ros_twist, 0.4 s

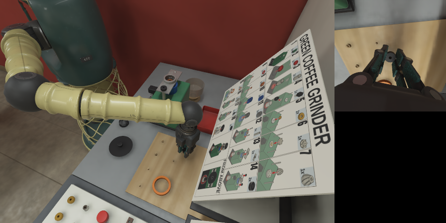R 852 175 823, 1 0 -100, 98 21 1, 22. Camera 1130 -86 1491, -56 35 -75, 55 84 -2

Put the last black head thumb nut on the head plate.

twist: {linear: {x: -0.100, y: 0.074, z: 0.168}, angular: {x: 0.01, y: 0.02, z: 0.30}}
gripper: {position: 0.011}
